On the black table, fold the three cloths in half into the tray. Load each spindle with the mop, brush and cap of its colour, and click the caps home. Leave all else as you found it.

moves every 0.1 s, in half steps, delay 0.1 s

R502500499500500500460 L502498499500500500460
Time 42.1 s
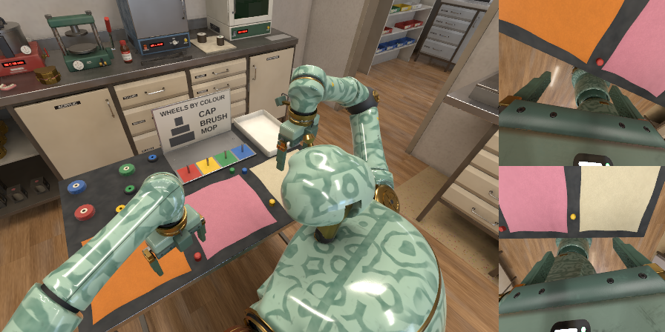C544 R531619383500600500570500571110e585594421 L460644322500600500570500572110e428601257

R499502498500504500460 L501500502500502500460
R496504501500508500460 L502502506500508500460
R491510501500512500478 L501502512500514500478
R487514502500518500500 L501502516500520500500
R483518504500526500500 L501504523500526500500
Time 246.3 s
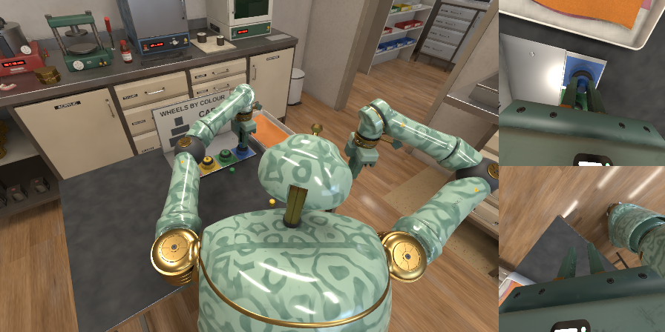C544 R583644393500600500501500400022e644610359 L494662451500600500555500417018e455623392

L499498498
hold
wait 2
L500498500500500500514
hold
hold
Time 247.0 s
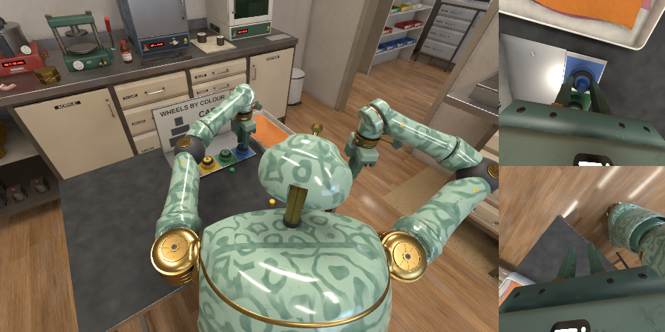C544 R583644393500600500501500400022e644610359 L494662451500600500555500417032e455623392

L501500497
L501494497
L499482498
L499470496
L497464488
L491468472
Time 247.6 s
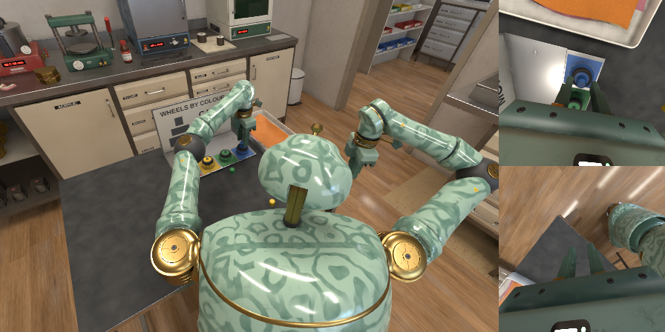C544 R583644393500600500501500400022e644610359 L494656450500600500555500417032e455620392

L481488447
L476504429
L475510423499502498500
L475514423
L475520423
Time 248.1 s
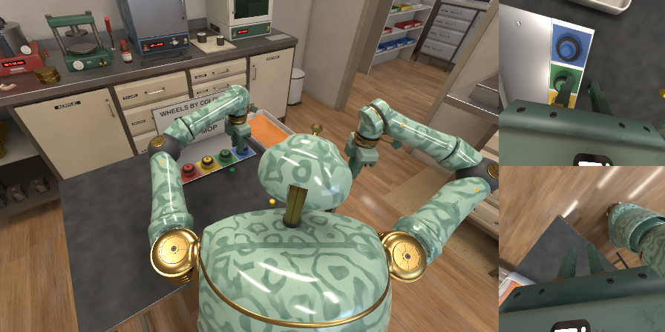C544 R583644393500600500501500400022e644610359 L488656433500600501555501416032e433619387

L480530434
L486544458
L494552480
L499548491
L501538497
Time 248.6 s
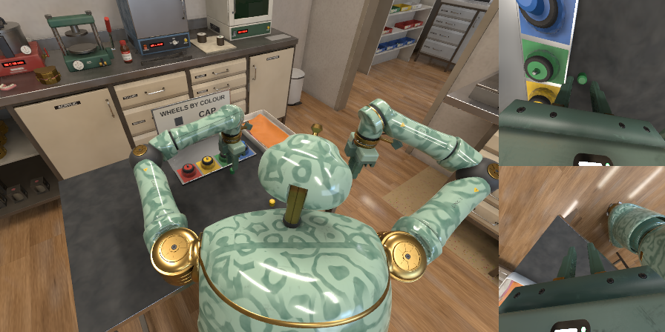C544 R583644393500600500501500400022e644610359 L485668423500600500555500416032e424626384

L499528498
L499518498
hold
L502500499
hold
hold
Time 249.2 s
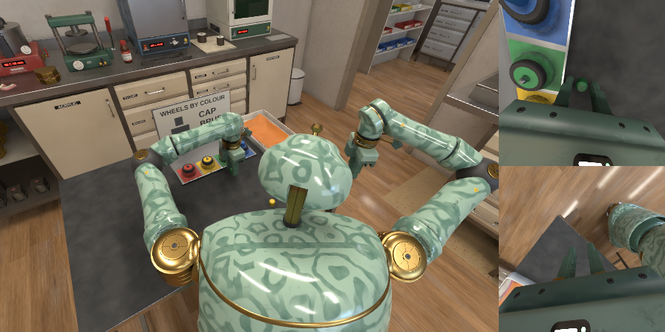C544 R583644393500600500501500400022e644610359 L485672423500600500555500416032e424628384

L499500498500500500467
hold
hold
hold
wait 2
L500488500
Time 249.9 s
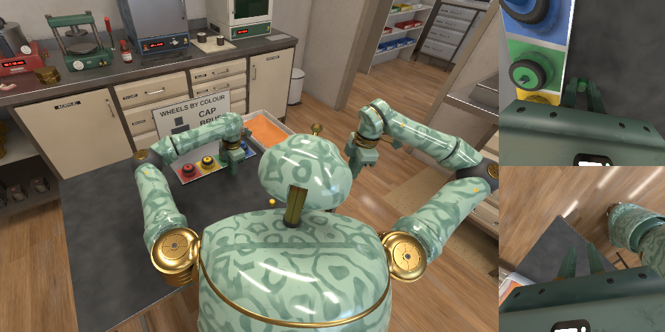C544 R583644393500600500501500400022e644610359 L485673423500600500555500416019e424629384

L500474500
L501462497
L500452500e508474502
L493442512
L488440525
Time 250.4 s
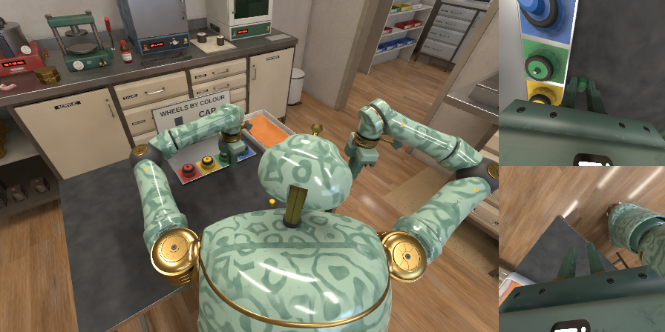C544 R583644393500600500501500400022e644610359 L484661424500600500555500416019e425622384

L480458545
L474480558
L476492557
L479498548
L487506531501500502500
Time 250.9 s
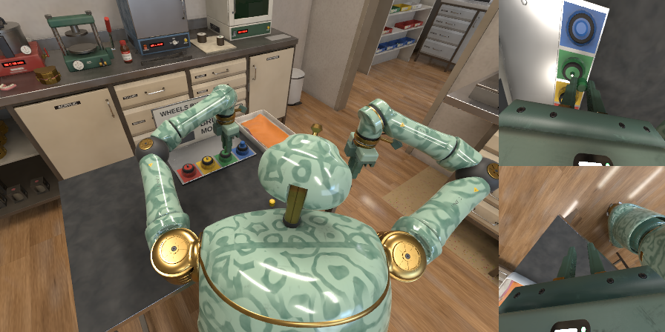C544 R583644393500600500501500400022e644610359 L478655438501600500555499416019e431619386

L492512517
L496510508
L498506501
hold
hold
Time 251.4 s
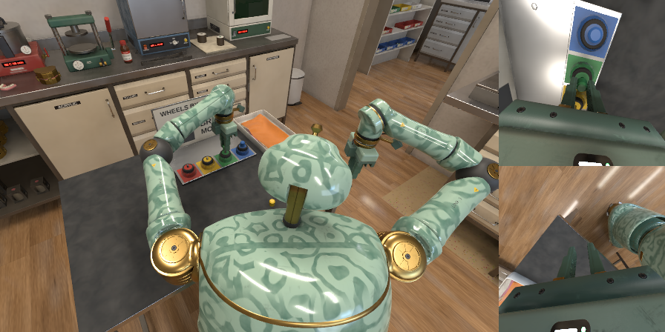C544 R583644393500600500501500400022e644610359 L477658440500600500555500416019e432621387

hold
L501500497
L501502497
L499504498
L499506498
L499506498
L501504497
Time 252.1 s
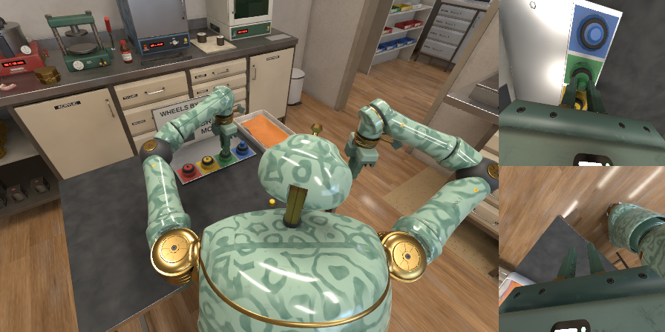C544 R583644393500600500501500400022e644610359 L477659440500600500555500416019e431622387

L501504497
L500504500
L500506500
L499504498
L499504498
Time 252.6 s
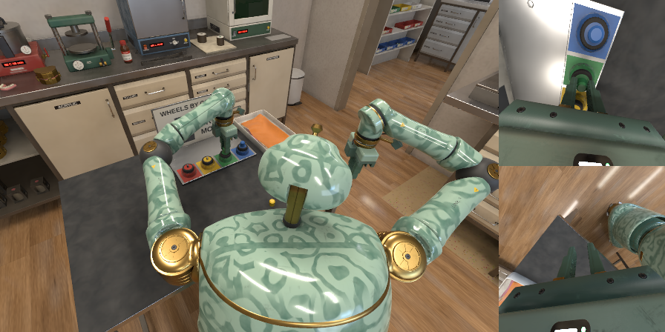C544 R583644393500600500501500400022e644610359 L477661440500600500555500416019e431623387

L499504498
L501506497
L501508497
L500510500
L500514500
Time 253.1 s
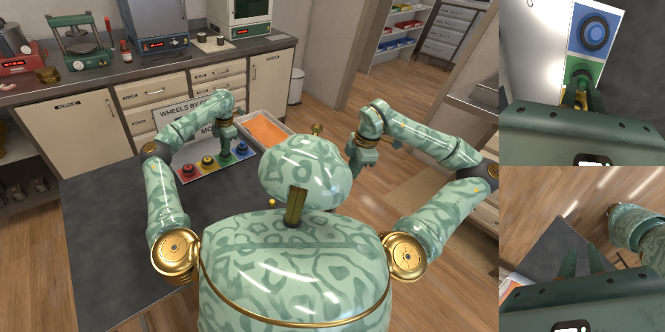C544 R583644393500600500501500400022e644610359 L477661440500600501555500416019e431623387

L500516500
L499518498
L499520498
L500522500
hold
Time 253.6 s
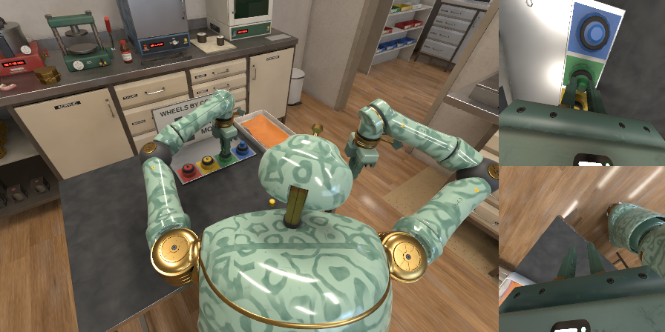C544 R583644393500600500501500400022e644610359 L477662440500600501555501416020e431624387

hold
L499516498
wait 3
L500518500
L500520500
L499522498
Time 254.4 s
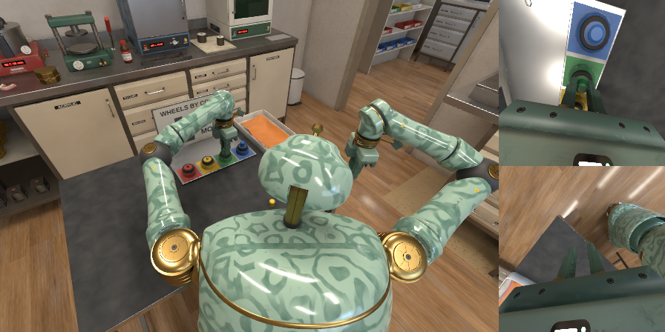C544 R583644393500600501501501400022e644610359 L477662440500600501555501416019e431624387

hold
L499520498
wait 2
L499514498
L499508498
L499504498
